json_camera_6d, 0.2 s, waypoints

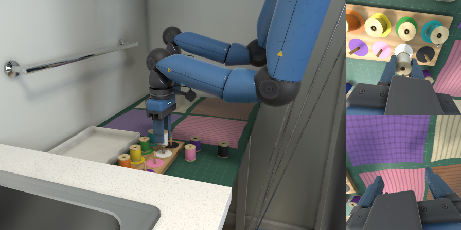R 4 -82 1158, 3 94 35, 27 -34 90, 94. L -30 63 874, 2 94 34, 44 -32 84, 32. Base. Camera 437, -3 -94 -35
{"right": {"position": [0.004, -0.082, 1.158], "rotation": [-0.962, -0.068, 0.264, 0.271, -0.341, 0.900], "gripper": 0.094}, "left": {"position": [-0.030, 0.063, 0.874], "rotation": [-0.900, -0.127, 0.418, 0.436, -0.316, 0.842], "gripper": 0.032}, "base": [0.000, 0.000, 0.000]}

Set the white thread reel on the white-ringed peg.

{"right": {"position": [0.004, -0.082, 1.158], "rotation": [-0.962, -0.068, 0.264, 0.271, -0.341, 0.900], "gripper": 0.094}, "left": {"position": [-0.030, 0.068, 0.876], "rotation": [-0.900, -0.129, 0.417, 0.436, -0.316, 0.842], "gripper": 0.027}, "base": [0.000, 0.000, 0.000]}
